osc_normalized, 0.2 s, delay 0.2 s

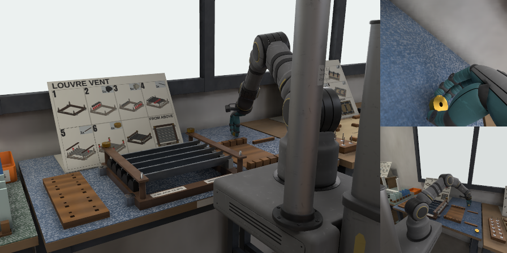R 620 -230 20, 0 0 -100, 94 -35 0, 21, tips 13 22 104, 20 55 105, 5 57 105. Base. Camera -466 625 421, 83 -49 -26, -51 -86 -1

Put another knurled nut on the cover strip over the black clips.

[-0.063, 0.096, 0.253, -0.001, 0.000, 0.059, 0.85, 0.000, 0.000, 0.000, 0.000, 0.000, 0.000, 0.000, 0.002, 0.001, 0.000, 0.000, 0.000]
